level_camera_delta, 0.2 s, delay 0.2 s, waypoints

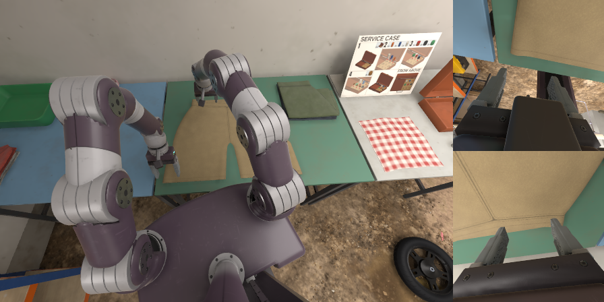R -94 668 635, -2 96 27, -100 0 -7, 75. L -242 693 256, 3 92 -39, 100 0 9, 75. Base. Camera 777, 0 89 46, 100 0 0

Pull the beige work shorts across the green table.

R461522532504500500494 L488518501520501502494
